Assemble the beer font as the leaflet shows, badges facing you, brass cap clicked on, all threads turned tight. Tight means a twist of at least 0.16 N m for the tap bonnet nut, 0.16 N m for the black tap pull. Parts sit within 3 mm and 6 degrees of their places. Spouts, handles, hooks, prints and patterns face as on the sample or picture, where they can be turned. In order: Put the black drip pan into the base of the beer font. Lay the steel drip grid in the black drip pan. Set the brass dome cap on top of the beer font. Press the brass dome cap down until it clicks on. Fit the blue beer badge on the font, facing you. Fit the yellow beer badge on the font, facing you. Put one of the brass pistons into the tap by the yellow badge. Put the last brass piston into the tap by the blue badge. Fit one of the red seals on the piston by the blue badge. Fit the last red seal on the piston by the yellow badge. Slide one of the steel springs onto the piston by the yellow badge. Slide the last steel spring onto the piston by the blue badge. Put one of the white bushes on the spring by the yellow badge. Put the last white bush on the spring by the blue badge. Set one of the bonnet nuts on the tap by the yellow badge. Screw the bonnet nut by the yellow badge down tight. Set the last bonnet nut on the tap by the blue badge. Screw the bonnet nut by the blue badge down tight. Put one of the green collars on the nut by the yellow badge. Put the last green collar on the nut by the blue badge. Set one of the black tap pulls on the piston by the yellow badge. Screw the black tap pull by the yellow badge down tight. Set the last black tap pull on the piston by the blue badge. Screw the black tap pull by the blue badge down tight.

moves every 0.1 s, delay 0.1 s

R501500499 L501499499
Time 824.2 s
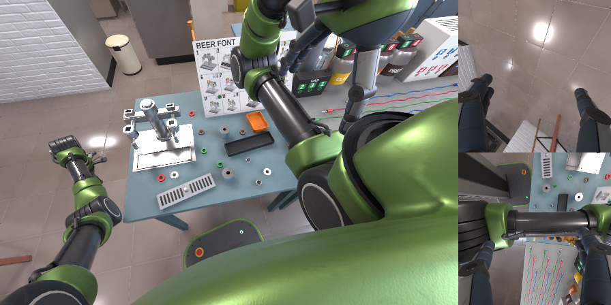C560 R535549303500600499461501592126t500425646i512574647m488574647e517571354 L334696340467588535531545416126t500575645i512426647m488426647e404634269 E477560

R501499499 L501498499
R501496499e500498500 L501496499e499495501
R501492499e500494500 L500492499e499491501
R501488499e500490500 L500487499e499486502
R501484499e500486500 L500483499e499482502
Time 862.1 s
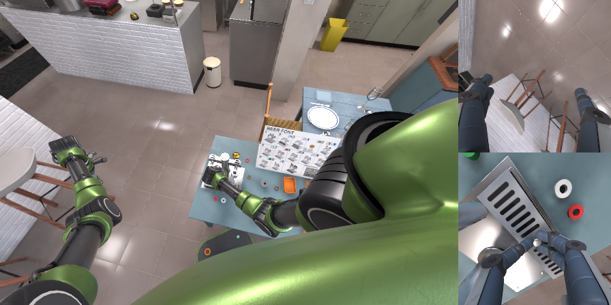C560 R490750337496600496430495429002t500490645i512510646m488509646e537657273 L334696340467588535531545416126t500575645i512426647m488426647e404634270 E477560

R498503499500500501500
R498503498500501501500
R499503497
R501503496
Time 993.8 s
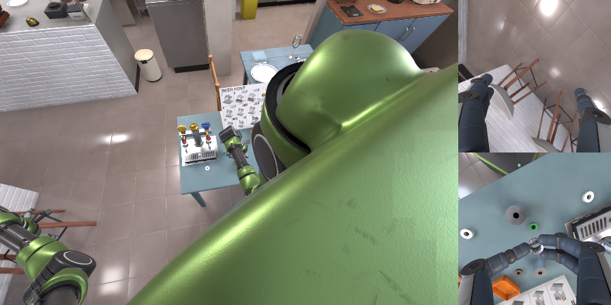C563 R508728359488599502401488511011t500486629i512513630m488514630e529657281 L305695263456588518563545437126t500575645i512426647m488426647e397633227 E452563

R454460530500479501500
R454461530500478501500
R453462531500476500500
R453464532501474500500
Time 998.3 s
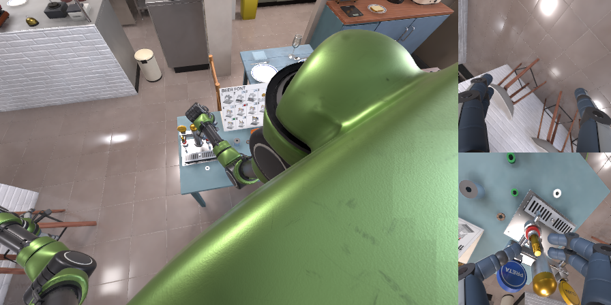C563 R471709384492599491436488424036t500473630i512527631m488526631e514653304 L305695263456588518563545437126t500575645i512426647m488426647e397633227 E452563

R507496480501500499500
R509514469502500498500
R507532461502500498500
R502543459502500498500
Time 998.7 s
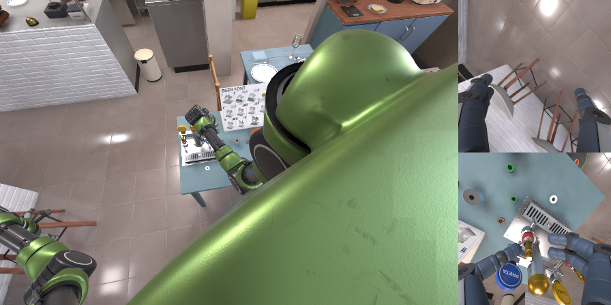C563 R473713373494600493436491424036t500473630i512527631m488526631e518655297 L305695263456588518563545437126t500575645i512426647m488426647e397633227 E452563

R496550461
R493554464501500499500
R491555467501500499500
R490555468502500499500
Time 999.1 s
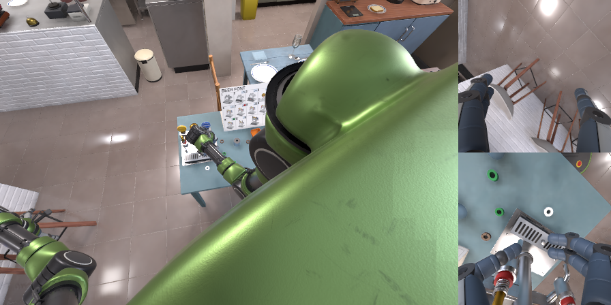C563 R471730363496600495435493424036t500473630i512527631m488526631e520656291 L305695263456588518563545437126t500575645i512426647m488426647e397633227 E452563

R490554469502500499500
R492550472
R494539478501500499500
R497527485
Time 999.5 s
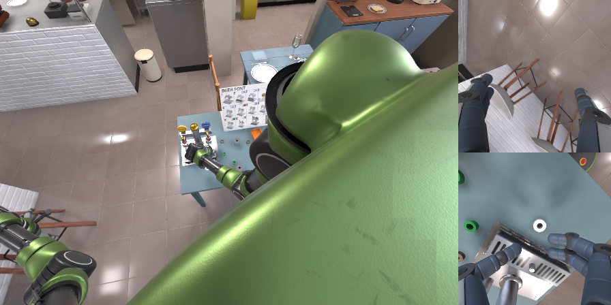C563 R468748353498600497435496424036t500473630i512527631m488526631e519656290 L305695263456588518563545437126t500575645i512426647m488426647e397633227 E452563

R498513493501500500500
R500505497
hold
hold
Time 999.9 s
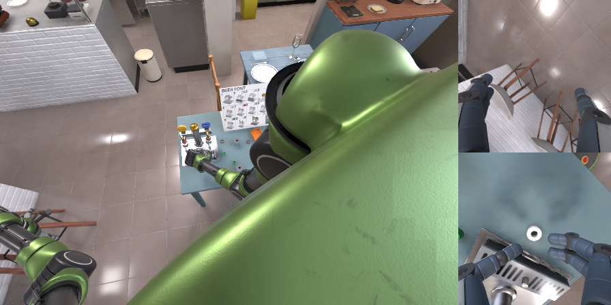C563 R467751351498600498435497424036t500473630i512527631m488526631e518656291 L305695263456588518563545437126t500575645i512426647m488426647e397633227 E452563

hold
R501505500
R501511500500501500500
R501518500
R501521500
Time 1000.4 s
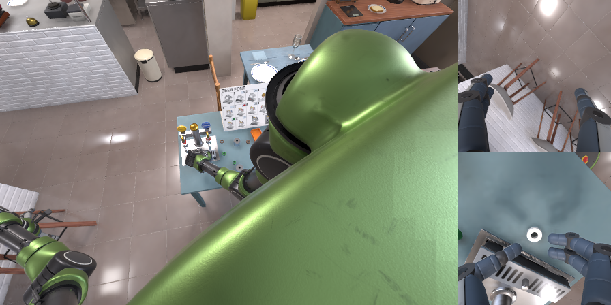C563 R467754351498600498435497424036t500473630i512527631m488526631e516656292 L305695263456588518563545437126t500575645i512426647m488426647e397633227 E452563

R501520500
R501516500
R501509499
R501504499
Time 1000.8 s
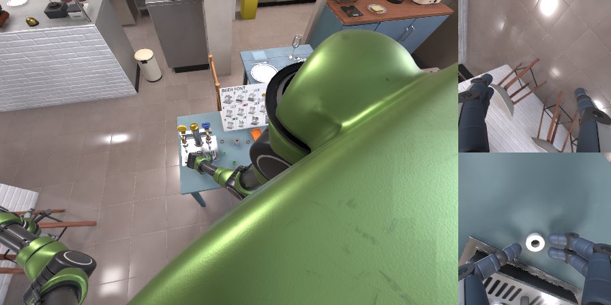C563 R468760351498600498435497424036t500473630i512527631m488526631e513655295 L305695263456588518563545437126t500575645i512426647m488426647e397633227 E452563

hold
hold
hold
Rt500505500i500494500m500495500
hold
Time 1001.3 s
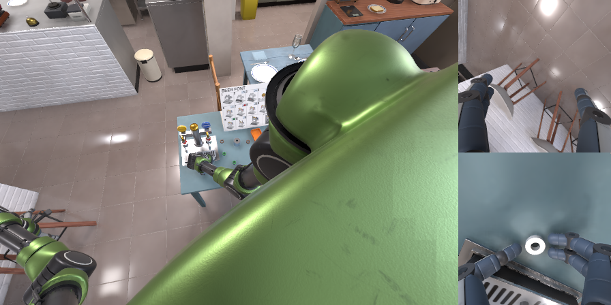C563 R468761351498600498435497424036t500473630i512527631m488526631e512655295 L305695263456588518563545437126t500575645i512426647m488426647e397633227 E452563

Rt500505500m500495500
Rt500505500i500494500m500495500
Rt500505500i500494500m500495500
Rt500505500i500494500m500495500
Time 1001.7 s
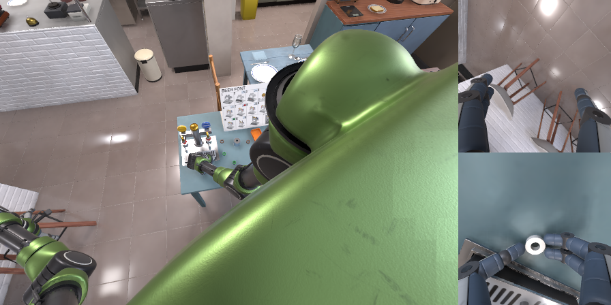C563 R468761351498600498435497424022t500480630i512519631m488519631e512655295 L305695263456588518563545437126t500575645i512426647m488426647e397633227 E452563

Rt500501500i500499500m500499500
Rt500502498i500498498m500499499
Rt500504497i500497497m500498498
Ri500497498
Rm500497499
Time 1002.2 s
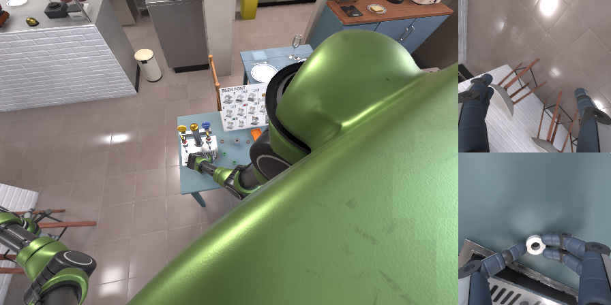C563 R468761351498600498435497424020t500481629i512518631m488518630e512655295 L305695263456588518563545437126t500575645i512426647m488426647e397633227 E452563

Ri500496499
hold
hold
R501494500
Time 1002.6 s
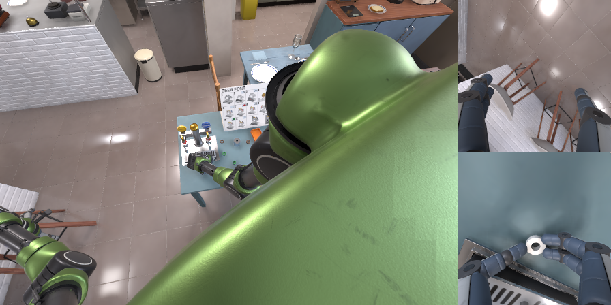C563 R468761351498600498435497424020t500481629i512518631m488518631e512655295 L305695263456588518563545437126t500575645i512426647m488426647e397633227 E452563

R500487501500501500500
R494477504500502500500
R487468508500503500500
R478457514500503500500
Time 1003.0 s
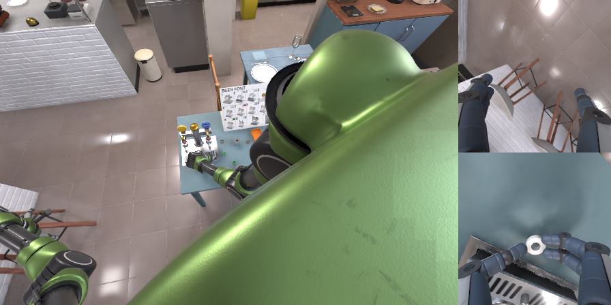C563 R466756352498600498434497425020t500481629i512518631m488518631e514655294 L305695263456588518563545437126t500575645i512426647m488426647e397633227 E452563

R473448518500504500500
R471442520
R472441520500503500500
R472440521500503500500
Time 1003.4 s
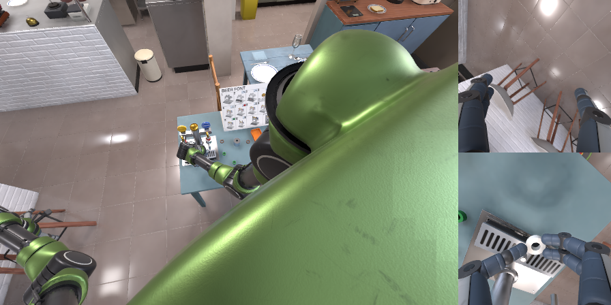C563 R456736359498600498430497428020t500481629i512518631m488518631e510654296 L305695263456588518563545437126t500575645i512426647m488426647e397633227 E452563

R473441522500503500500
R472442525500503500500
R472444527500504500500
R471450530499504500500
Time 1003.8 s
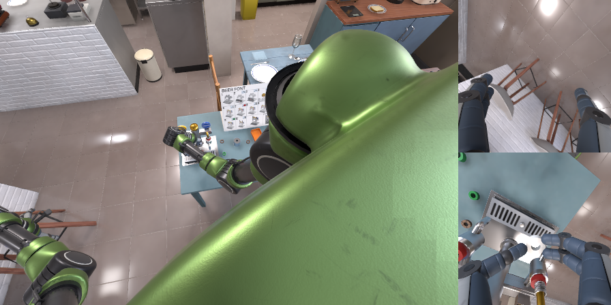C563 R447718366497600498428497431020t500481629i512518631m488518631e502650303 L305695263456588518563545437126t500575645i512426647m488426647e397633227 E452563

R471458532499505500500
R477474528500505500500
R485489521500505500500
R493498511
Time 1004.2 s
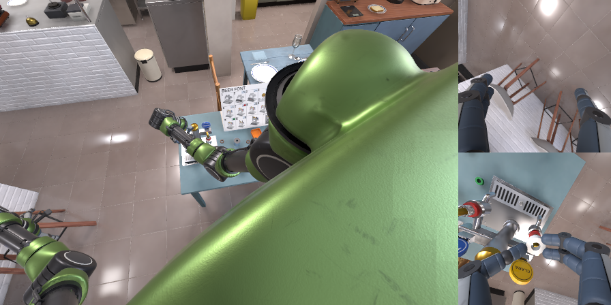C563 R437705377498600498424497435020t500481629i512518631m488518631e492644312 L305695263456588518563545437126t500575645i512426647m488426647e398633227 E452563

hold
hold
hold
R502500499
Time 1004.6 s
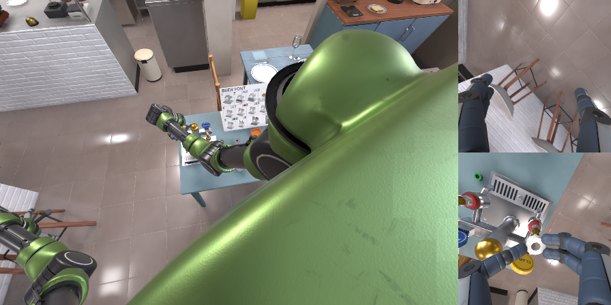C563 R436705379497600498423497437020t500481629i512518631m488518631e490642313 L305695263456588518563545437126t500575645i512426647m488426647e398633227 E452563

hold
hold
R501501499
R500504499
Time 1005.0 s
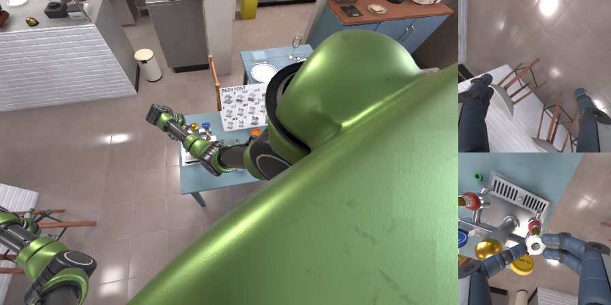C563 R436705379497600498423497436020t500481629i512518631m488518631e491642313 L305695263456588518563545437126t500575645i512426647m488426647e397633227 E452563

R500507499t500503500i500496498
R500511499
R501518499501500500500
R501525499
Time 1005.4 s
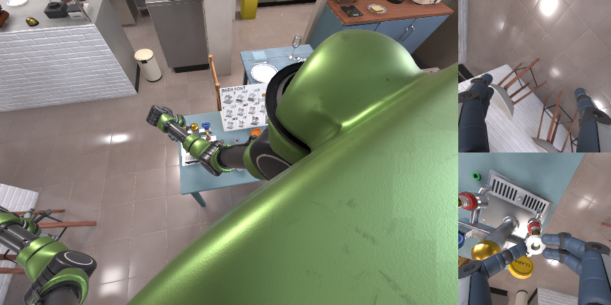C563 R436709378498600498423497436020t500481630i512518631m488518631e490642314 L305695263456588518563545437126t500575645i512426647m488426647e397633227 E452563

R502524499
R501518500
R501510500
hold
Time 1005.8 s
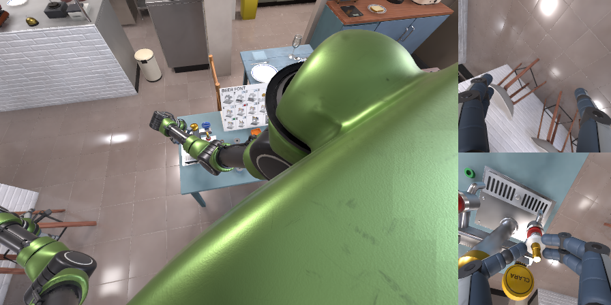C563 R436716378498600499423497436020t500481630i512518631m488518631e489641314 L305695263456588518563545437126t500575645i512426647m488426647e398633227 E452563

hold
hold
R502499500t500502499i500498499m500498499
Rt500499500i500499500m500499500
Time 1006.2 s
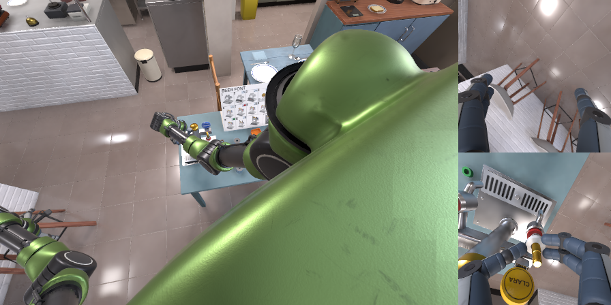C563 R436717378498600499423497436020t500481630i512518631m488518631e489641314 L305695263456588518563545437126t500575645i512426647m488426647e397633227 E452563

Rt500498500i500502500m500502500
R501499500t500497500i500503500m500503500
Rt500496500i500505500m500505500
Rt500495500i500505500m500505500
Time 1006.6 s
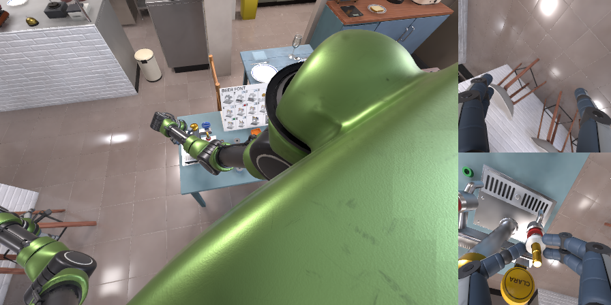C563 R436717378498600499423497436025t500478630i512520631m488520631e489641314 L305695263456588518563545437126t500575645i512426647m488426647e397633227 E452563

hold
R501498499i500503500m500503500
R501492499t500498499i500503499m500503500
R501484499
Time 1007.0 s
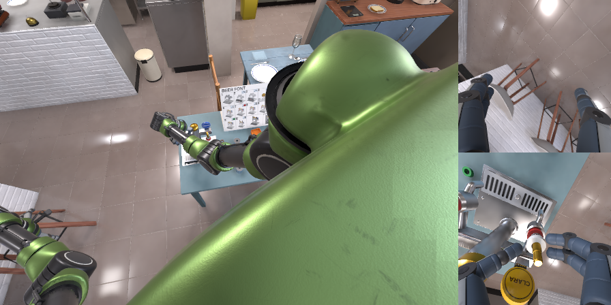C563 R436716378498600499423497436034t500474630i512524631m488525631e489641314 L305695263456588518563545437126t500575645i512426647m488426647e397633227 E452563

R502474499
R503468499500502500500i500501500
R511472496500506500500
R522481492499510500500
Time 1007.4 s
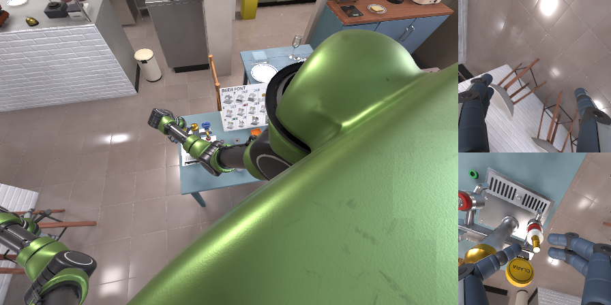C563 R436708378497600499422497437037t500473629i512526630m488526631e491643313 L305695263456588518563545437126t500575645i512426647m488426647e397633227 E452563

R538495488499512500500
R551506486499512500500
R560514486500510500500
R563518486500509500500
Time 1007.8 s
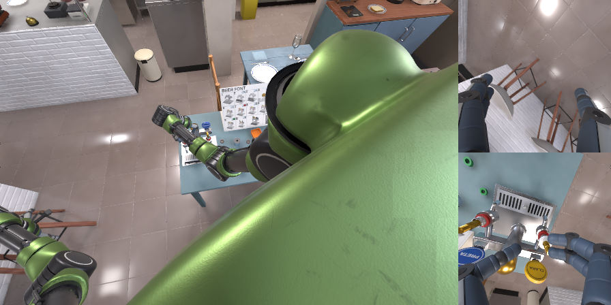C563 R449706374497600499414497449037t500473629i512526630m488526631e502649307 L305695263456588518563545437126t500575645i512426647m488426647e398633227 E452563

R563521487500507499500
R563522488500507499500
R562523488500506499500
R562524488500506500500
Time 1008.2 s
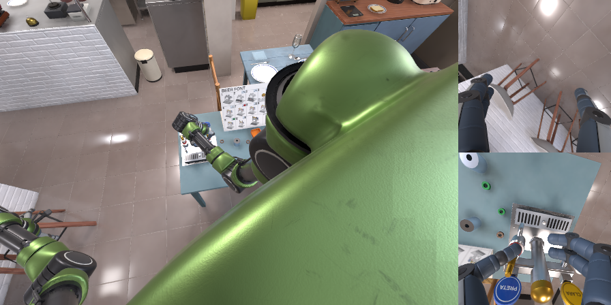C563 R470713370497600499410497457037t500473629i512526630m488526631e515655297 L305695263456588518563545437126t500575645i512426647m488426647e397633227 E452563

R561525488500505500500
R562525488500505500500
R562525488500505499500
R562525488501505499500
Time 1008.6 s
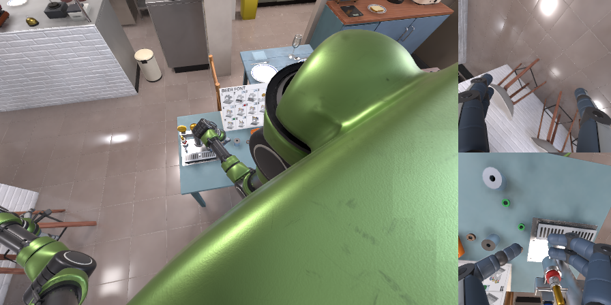C563 R492722365497600499407496463037t500473629i512526630m488526631e526657287 L305695263456588518563545437126t500575645i512426647m488426647e397633227 E452563

R561525489501505499500
R561525489501505500500
R561526488500505500500
R561526487500506499500
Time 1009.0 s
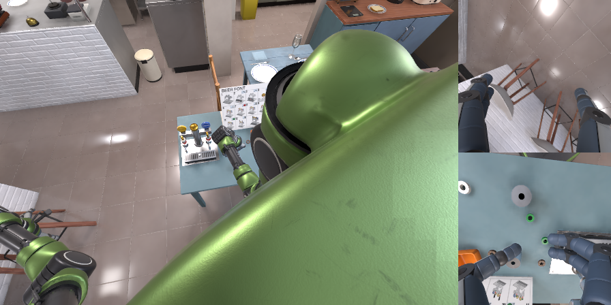C563 R513731362497600499405497468037t500473629i512526630m488526631e531657277 L305695263456588518563545437126t500575645i512426647m488426647e397633227 E452563

R561527487500506499500
R561526487501506499500
R561526487501507499500
R560526486501508499500
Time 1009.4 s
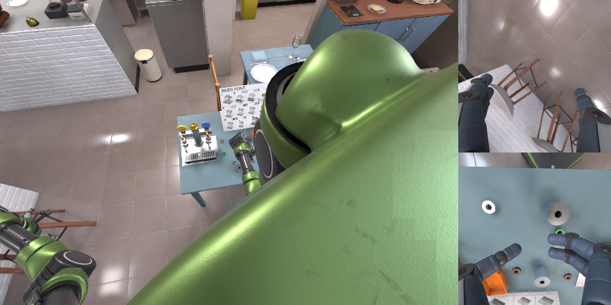C563 R534740357497600499403496475037t500473629i512526630m488526631e530657272 L305695263456588518563545437126t500575645i512426647m488426647e397633227 E452563

R556525486500509499500
R550522487500509499500
R536517491500509499500
R523511494500509499500
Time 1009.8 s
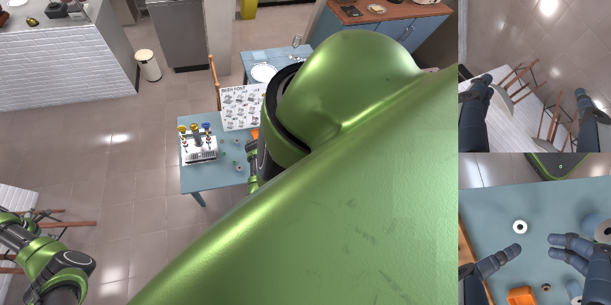C563 R552749352497600500401496486037t500473629i512526630m488526631e528657272 L305695263456588518563545437126t500575645i512426647m488426647e397633227 E452563

hold
R504502498
hold
hold
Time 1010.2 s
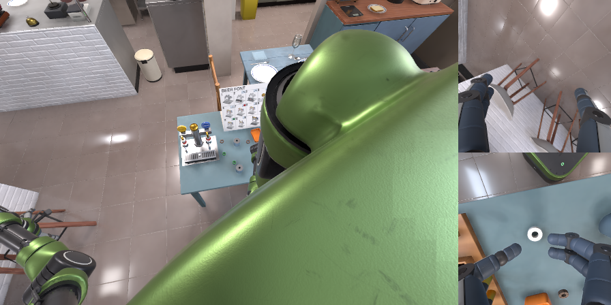C563 R556751351497600500400497492037t500473629i512526630m488527631e527657273 L305695263456588518563545437126t500575645i512426647m488426647e397633227 E452563

hold
R501505500
R501511500
R501518500
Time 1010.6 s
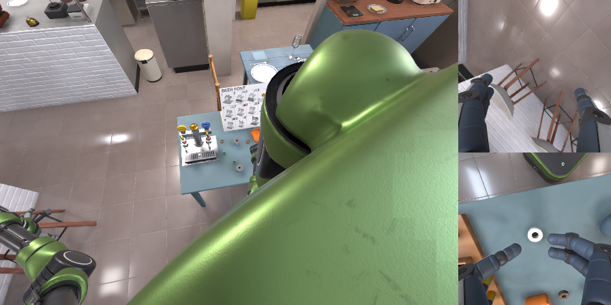C563 R556753351497600500400497492037t500473629i512526630m488526631e528657274 L305695263456588518563545437126t500575645i512426647m488426647e397633227 E452563

R500521500
R500520500
R500517500
R501510500
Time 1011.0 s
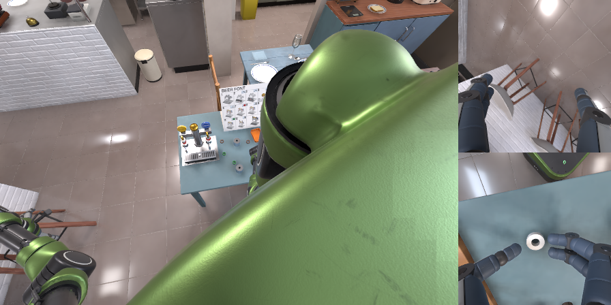C563 R556760351497600499400497492037t500473629i512526630m488526631e528657278 L305695263456588518563545437126t500575645i512426647m488426647e397633227 E452563

R501505500501500501500
R501501499
hold
hold
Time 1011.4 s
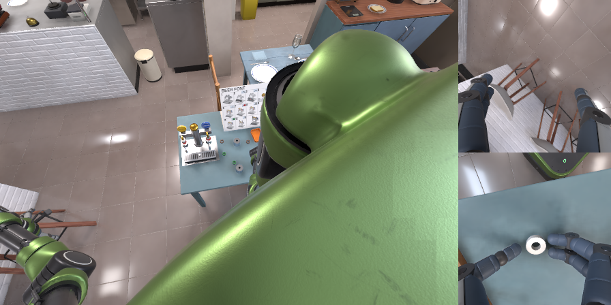C563 R556761351497600500400497492037t500473629i512526630m488526631e528657279 L305695263456588518563545437126t500575645i512426647m488426647e397633227 E452563

Rt500504500i500496500m500496500
R500500499t500505500i500495500m500495500
Rt500505500m500495500
Rt500505500i500495500m500495500
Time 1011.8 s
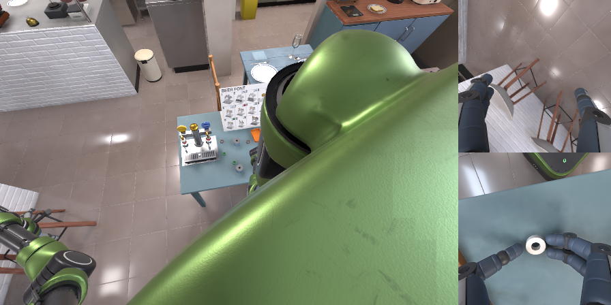C563 R556761351497600500400497492028t500477629i512522630m488522631e528657278 L305695263456588518563545437126t500575645i512426647m488426647e397633227 E452563

Rt500505500i500495500m500495500
R501499499t500505500i500495500m500495500
Rt500505500i500495500m500495500
Rt500501500i500499500m500499500
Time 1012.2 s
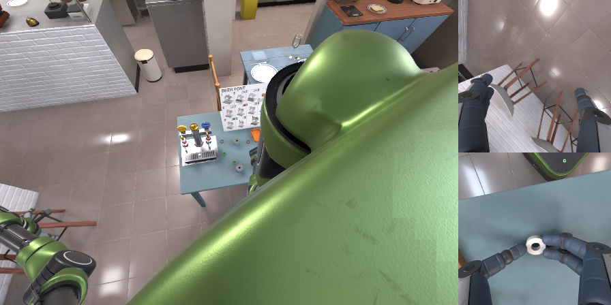C563 R556761351497600500400497492020t500481630i512518631m488518631e528657278 L305695263456588518563545437126t500575645i512426647m488426647e397633227 E452563

Rt500502498i500498498m500498498
Rt500504497m500497498
hold
Rt500503499i500498499m500498499
R500495500
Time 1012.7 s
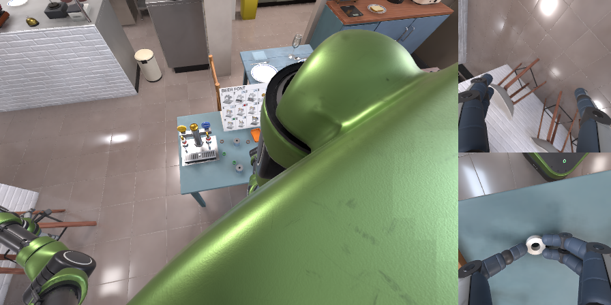C563 R556761350497600500400497492020t500482629i512519630m488518631e528657278 L305695263456588518563545437126t500575645i512426647m488426647e397633227 E452563

R499490500500499500500
R492485501500494500500
R482482504500490500500
R468476507500487500500
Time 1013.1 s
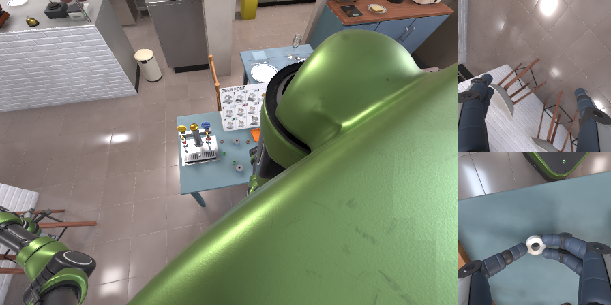C563 R553757351497600500401497486020t500481629i512519630m488518631e528657275 L305695263456588518563545437126t500575645i512426647m488426647e397633227 E452563

R458470511500487500500
R451464514500488500500
R449462515500489500500i500497500m500497499
R449461516500490501500i500497499
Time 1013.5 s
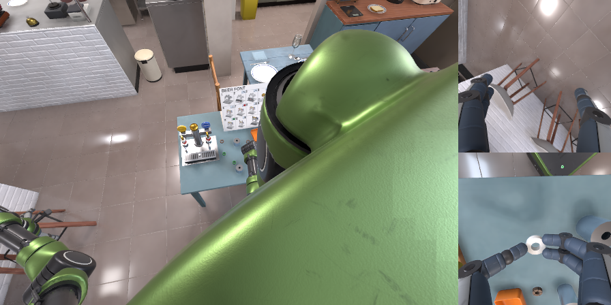C563 R540747355498600500404498473020t500481629i512519630m488518631e530657272 L305695263456588518563545437126t500575645i512426647m488426647e397633227 E452563

R449461517500491501500t500504498
R449461518500491501500i500497499
R449461519500491501500
R450462518500492501500t500503499
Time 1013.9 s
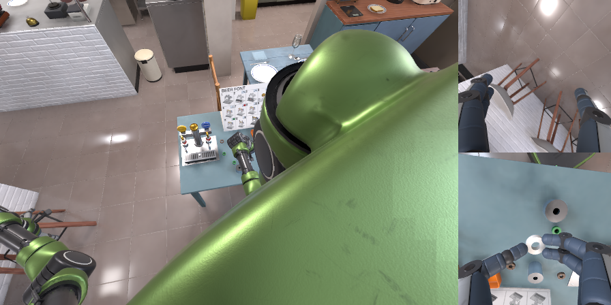C563 R522733362498600500407498463019t500482629i512519631m488518631e531657276 L305695263456588518563545437126t500575645i512426647m488426647e397633227 E452563

R450462519500492501500
R450463519499492501500
R450463521499491501500m500497498
R449464522500490501500t500502500
